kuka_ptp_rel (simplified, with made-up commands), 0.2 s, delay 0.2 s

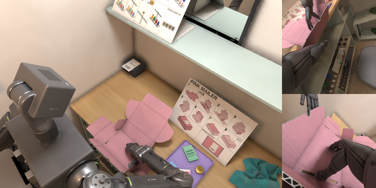R joints 61 28 -117 95 52 -18 3, 353 1 863, 1 2 -100, 10 99 2, 81, tips 14 -6 103, 17 89 104, 3 90 105, -11 90 102, -24 88 86. L joints -58 11 3 119 44 -32 -56, 140 195 833, 0 0 -100, -83 56 0, 24, tips 47 -87 62, 23 -120 82, 3 -128 86, -15 -122 81, -34 -103 72. Torso joints 901. Base. Camera 31 -453 2052, 42 49 -77, 76 -65 0

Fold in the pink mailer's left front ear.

R: PTP_REL {A1 0.04, A2 0.02, A3 -0.06, A4 0.00, A5 0.06, A6 0.07, A7 -0.04}
R: SET_thumb({thumb_x -1.2, thumb_y 0.6, thumb_z 0.1})
L: PTP_REL {A1 2.13, A2 6.78, A3 2.13, A4 1.42, A5 4.64, A6 -4.10, A7 0.54}
